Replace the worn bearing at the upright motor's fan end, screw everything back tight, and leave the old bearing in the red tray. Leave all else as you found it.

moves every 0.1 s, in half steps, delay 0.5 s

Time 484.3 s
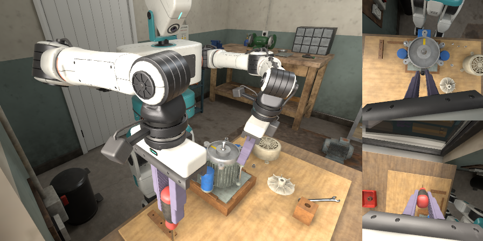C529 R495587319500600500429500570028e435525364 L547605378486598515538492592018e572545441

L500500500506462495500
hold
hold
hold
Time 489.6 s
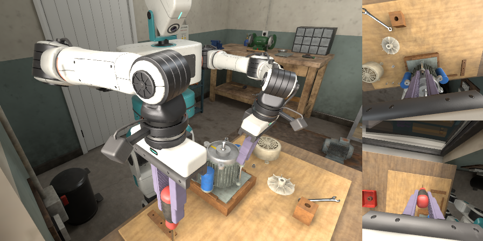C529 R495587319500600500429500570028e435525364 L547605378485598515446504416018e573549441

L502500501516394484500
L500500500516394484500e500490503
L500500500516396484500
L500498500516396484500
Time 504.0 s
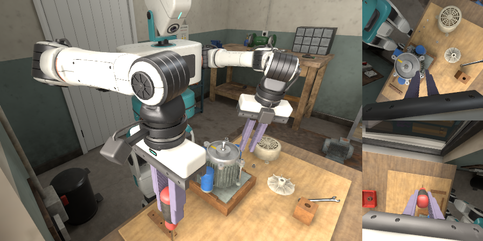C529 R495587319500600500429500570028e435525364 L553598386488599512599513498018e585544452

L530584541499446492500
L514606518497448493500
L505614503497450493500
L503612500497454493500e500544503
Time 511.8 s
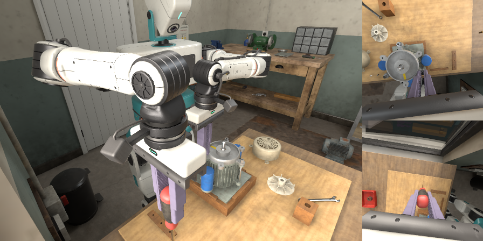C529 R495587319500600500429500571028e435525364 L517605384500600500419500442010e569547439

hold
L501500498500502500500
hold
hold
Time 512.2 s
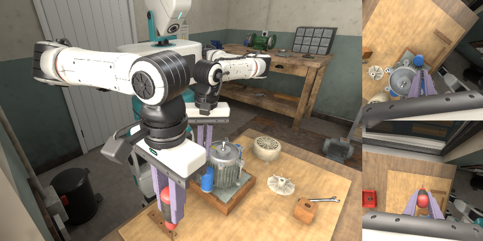C529 R495587319500600500429500571028e435525364 L517605384499600500402499520010e569548438

L501500498500500500508
hold
hold
hold
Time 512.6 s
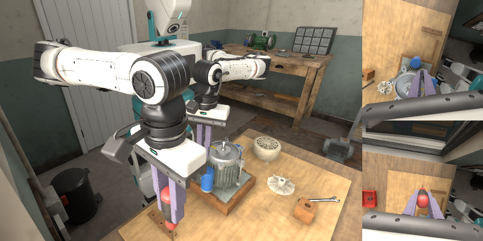C529 R495587319500600500429500571028e435525364 L517605384500600500407500537010e569548438

L499500502500492500500
L499498502500454497500e499488502
Re500494503 L500498500501412496500
L500498500501394496500
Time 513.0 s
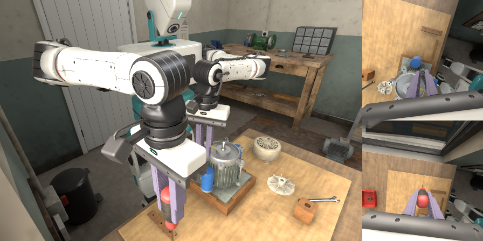C529 R495587319500600500429500570028e435525364 L518605384500600500407500538018e569548438

L500500500498392496500
L500502500498392496500
L500500500499392494500
L500500500497392493500e489492495
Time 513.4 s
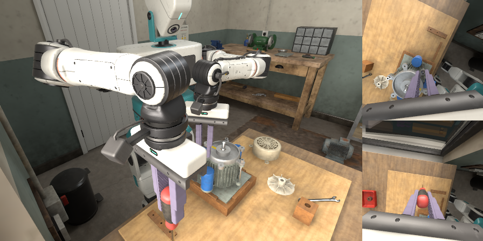C529 R495587319500600500429500571028e435525364 L518605384501600500400501503018e568546438

L500500500495392494500
L500502500495392494500e492490497
L499502502495392494500
L497500500495392494500
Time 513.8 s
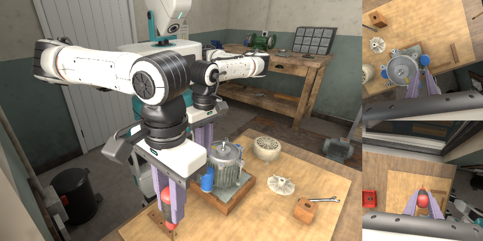C529 R495587319500600500429500571028e435524364 L518605384504600502430504429018e566546437

L500500500493392493500e491490499
L501500498492392494500
L500500500490394493500
L499500502491394491500
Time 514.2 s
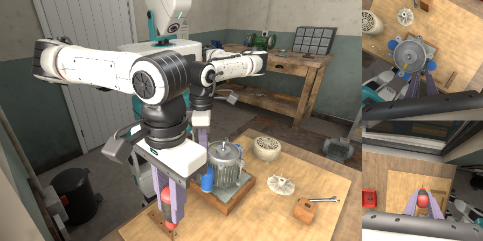C529 R495587319500600500429500570028e435524364 L518605384507600502506502400018e565544437

L500500500491392491500e490488497
L501500498489392492500
L500502500487392491500
L500502500487394491500
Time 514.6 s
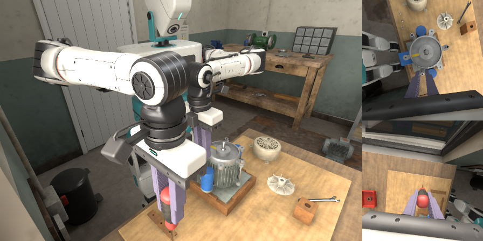C529 R495587319500600500429500571028e435525364 L518605384510599503577494436018e563543436

L500500500487394491500e493488500
L500500500485392490500
L500500500484392491500
L499502502484394491500
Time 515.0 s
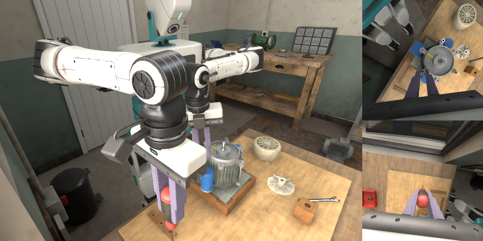C529 R495587319500600500429500570028e435524364 L518605384513599505598486514018e561541435

L502500501483394490500e493488500
L500500500482394487500
L500500500484402488491
L500500500489440495500
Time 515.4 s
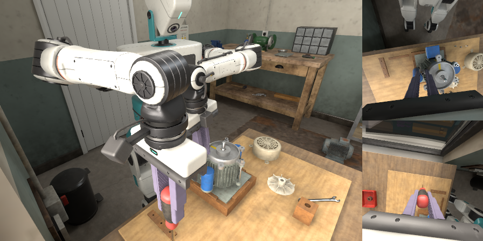C529 R495587319500600500429500571028e435524364 L518605384516598506555486582018e559539435

L500500500496480499500
hold
hold
L500500500500500500500
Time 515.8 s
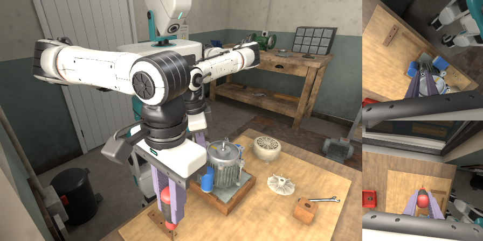C529 R495587319500600500429500571028e435524364 L518605384520598507479497598018e556537434

L500500500502508501500
L500500500508546503500
L500500500517584504500e498502499
L500500500521602508500
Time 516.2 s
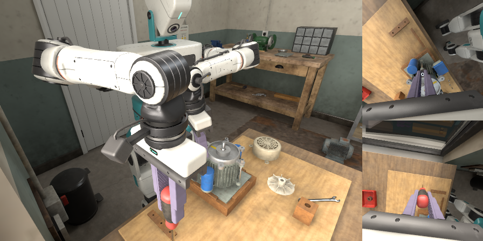C529 R495587319500600500429500571028e435524364 L518605384519598507470499596010e556537434

L500500500521606508500
L500500500521606508500e500502500
L500500500521606508500
L500500500523606506500
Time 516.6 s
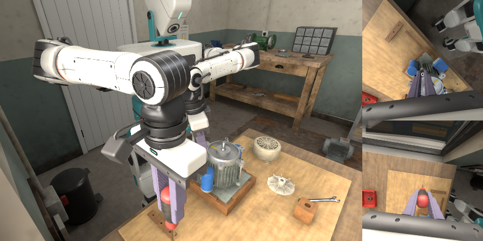C529 R495587319500600500429500570028e435524364 L518605384520598507504492600010e556538434

L500500500523606506500
L500500500521606508500
L502500501521606508500e502500501
L502500501521606508500
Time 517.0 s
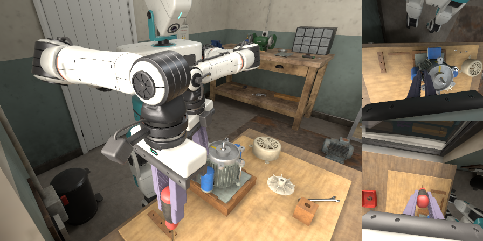C529 R495587319500600500429500571028e435524364 L518605384519598507575481564011e557539434

L502500501521606505500
L502502501520606507500
L502502501521606508500e500500500
L502502501523606506500
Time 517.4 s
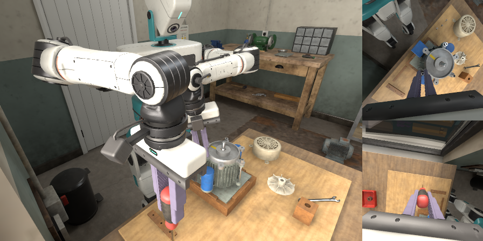C529 R495587319500600500429500571028e435524364 L517605384519598507597482486010e557541434

L502500501521606505500
L502500501520606507500
L503500500521606508500
L503500500521606508500e500498500
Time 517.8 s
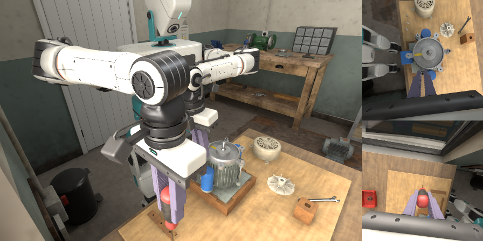C529 R495587319500600500429500570028e435524364 L517605384519598507557495418010e557542434

L501500498521604508500
L501500498521604508500
L500500500521606508500e499494502
L500500500520606507500e499476504
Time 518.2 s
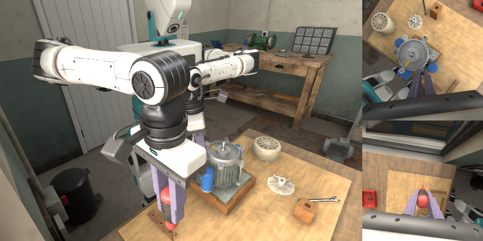C529 R495587319500600500429500570028e435524364 L517605384519598507479511403010e557543433

L500500500520606507500
L500500500521606508500
L500500500520600507500e500502500
L500502500512562504500
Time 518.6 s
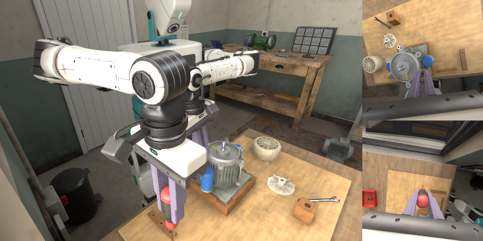C529 R495587319500600500429500571028e435524364 L517605384519598507415520451011e557542433

hold
hold
L502502501500500500500
hold
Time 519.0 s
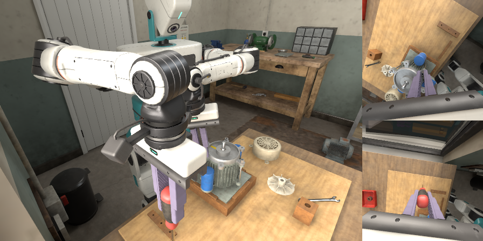C529 R495587319500600500429500570028e435524364 L517605384519598507406517529010e557541433

L500502500500500500508
hold
hold
hold
hold
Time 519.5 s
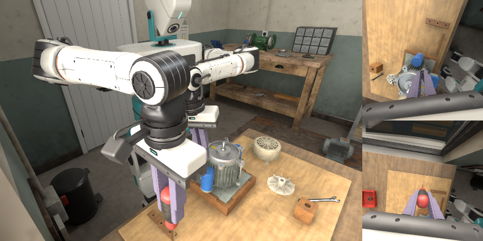C529 R495587319500600500429500571028e435524364 L517605384519598507409515538010e557541434

hold
L500498500498492499500
L500498500492454497500
L500500500485416494500
L500500500479398492500e500494500
L500500500479394492500
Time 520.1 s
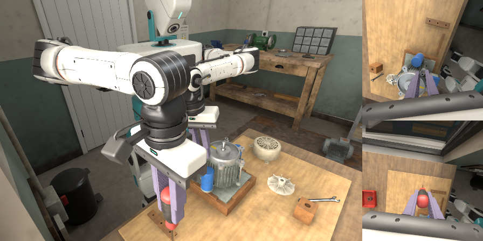C529 R495587319500600500429500571028e435524364 L518606384519598507409515538018e557541433

L500500500479394492500e499490502
L500500500479394492500
L500498500479394492500
L500500500480394493500e499492502
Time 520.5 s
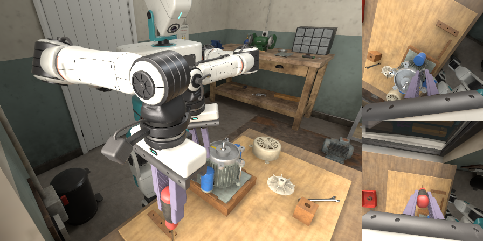C529 R495587319500600500429500570028e435524364 L517606384519598508402520494018e557541433

L500500500480394493500
L500500500480394491500
L500500500480394491500e496492499
L500500500479394492500
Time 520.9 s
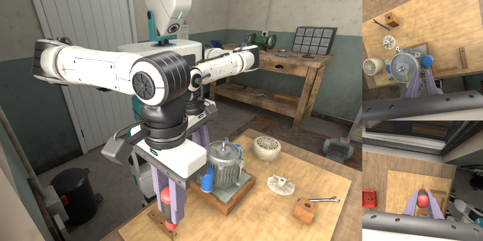C529 R495587319500600500429500571028e435524364 L517605384519598507439517422018e557540434

L500500500479394492500
L499500502480394493500e498486503
L499500502480394493500
L500500500479394492500
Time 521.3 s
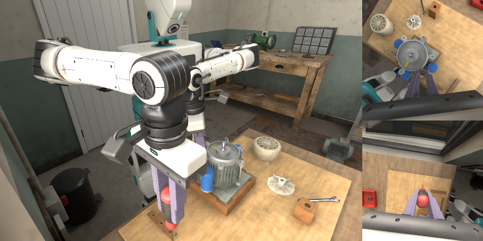C529 R495587319500600500429500570028e435524364 L518606384520598507516504401018e556538434

L500500500479396492500
L500500500479396492500e496486502
L500500500480394493500
L500500500480394493500
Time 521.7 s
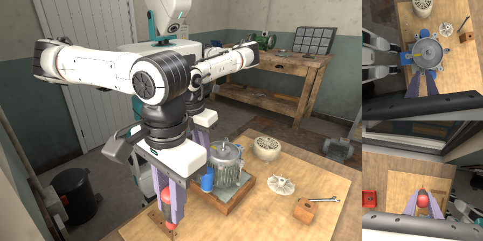C529 R495587319500600500429500571028e435524364 L518605384519598507582488445018e556535434

L500500500479394492500e496488502
L500500500479394492500
L500498500480394493500
L500498500480394493500e493484503
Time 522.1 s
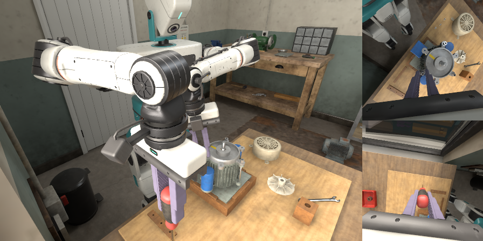C529 R495587319500600500429500570028e435524364 L518606384520598507595479523018e555533435

L500500500479394492500
L500500500481402492491
L500500500488440496500
L500500500496478499500
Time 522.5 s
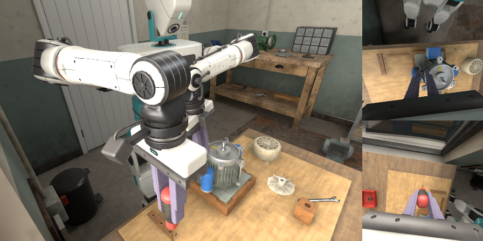C529 R495587319500600500429500571028e435524364 L517605384519598507546485587018e554531435

hold
hold
hold
L500500500500508500500
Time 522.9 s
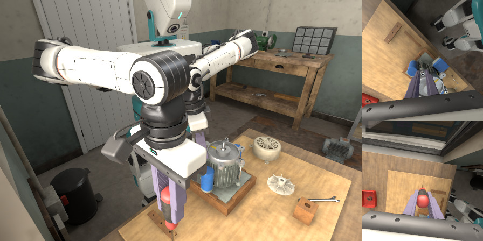C529 R495587319500600500429500571028e435524364 L517605384520598508474498597018e553529436

L502500501508546503500e501500498
L502500501518586506500
L502500501521602508500
L500500500521606508500e504512498
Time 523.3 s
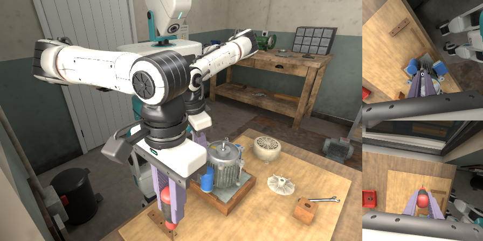C529 R495587319500600500429500570028e435524364 L517605384519598507470499595010e553529436

L500502500521606508500
L500502500521606508500
L500502500521606508500e504512498
L500502500521606508500
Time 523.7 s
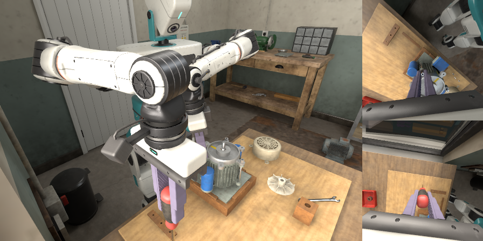C529 R495587319500600500429500571028e435524364 L517605384520598507514490599010e554531435

L500500500521606508500
L500500500521606508500e501508498
L500502500520606507500
L500502500520606507500
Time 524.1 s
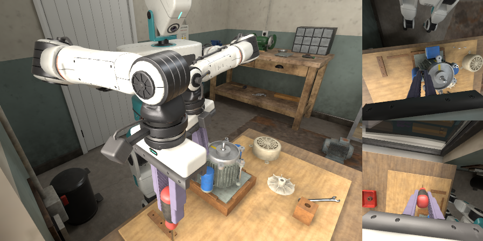C529 R495587319500600500429500571028e435524364 L517605384519598507581480555011e555533435

L500502500521606508500e501510498
L500502500521606508500
L500500500521606508500
L500500500521606508500e500502500
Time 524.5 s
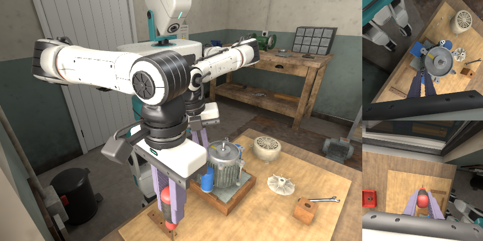C529 R495587319500600500429500570028e435524364 L517605384519598507596483476010e556535434

L500500500520606507500
L500500500520606507500
L500500500521606508500
L500500500521606508500e500508497
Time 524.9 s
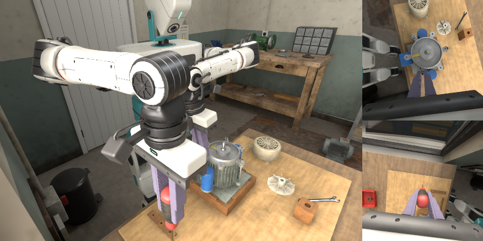C529 R495587319500600500429500571028e435524364 L517605384519598507548497412010e556538434

L500500500521606508500
L500500500521606508500e500502500
L500500500521606508500
L500500500521606508500
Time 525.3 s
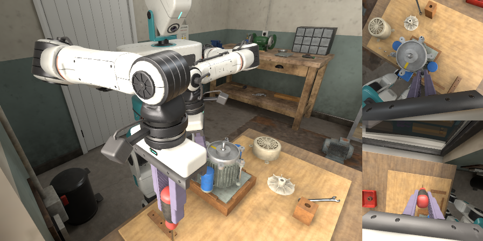C529 R495587319500600500429500571028e435524364 L517605384520598507469513406010e556539434

L500500500521606508500e503502502
L500500500520598507500
L500500500512560504500
hold
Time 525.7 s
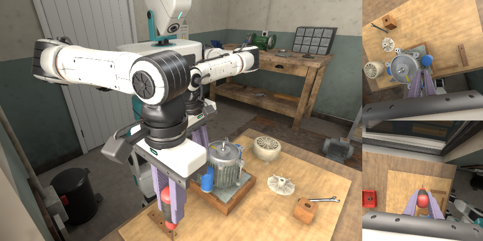C529 R495587319500600500429500571028e435524364 L517605384520598507411521460010e557540434

L500500500502502501500
hold
L500502500500500500500
L500502500500500500508
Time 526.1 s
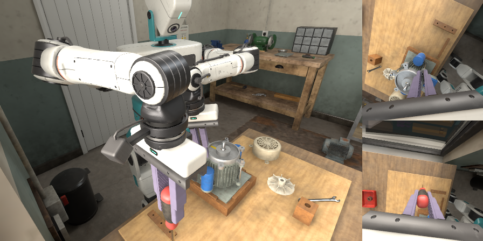C529 R495587319500600500429500571028e435524364 L517605384520598507407516534010e557541433

hold
hold
hold
L500498500498492499500
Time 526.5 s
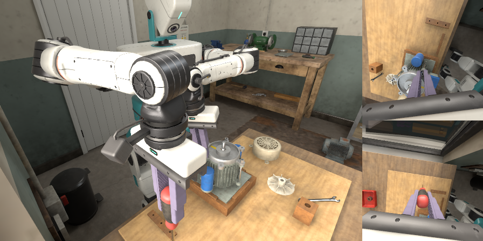C529 R495587319500600500429500571028e435524364 L517605384519598508409515538010e557541433

L500498500491456496500
L500500500483416493500e500490503
L500500500479398492500
L500500500479394492500
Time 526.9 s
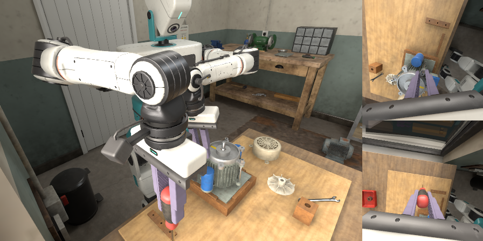C529 R495587319500600500429500570028e435524364 L517606384519598508409515538018e557542433

L500500500479394492500
L500500500479394492500e500490503
L500500500479394492500
L500498500479394492500
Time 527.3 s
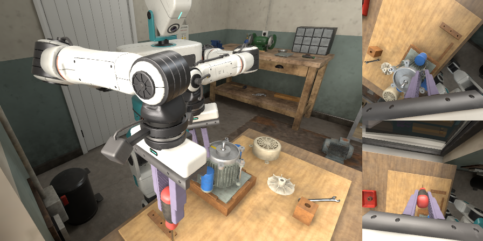C529 R495587319500600500429500571028e435524364 L517605384520598507403521484018e556540434

L499500502480394493500
L502500501480394493500e500494500
L502500501479394492500
L500500500479394492500e497490500
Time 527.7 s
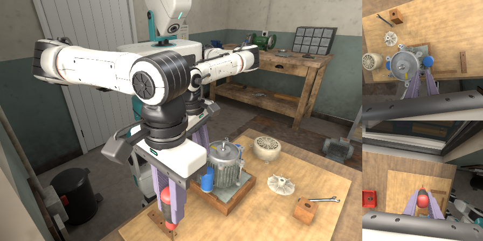C529 R495587319500600500429500571028e435524364 L518605384520598507448516416018e556539434

L500500500480394493500
L500500500481394492500
L500500500480394491500e494488501
L500500500479394492500
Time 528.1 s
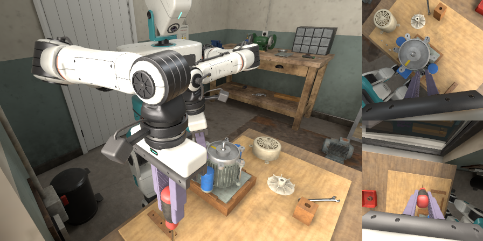C529 R495587319500600500429500570028e435524364 L518605384519598507526502403018e557538434

L500500500479394492500
L500500500479394492500e496488502
L498500499479394492500
L499500502480396493500
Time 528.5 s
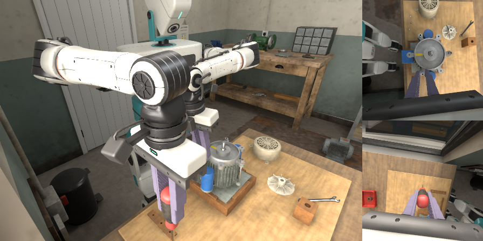C529 R495587319500600500429500571028e435524364 L518606384520598507587486453018e556536434

L500500500480396493500e498486503
L500498500479394492500
L500498500479394492500
L500500500479394492500e495486504
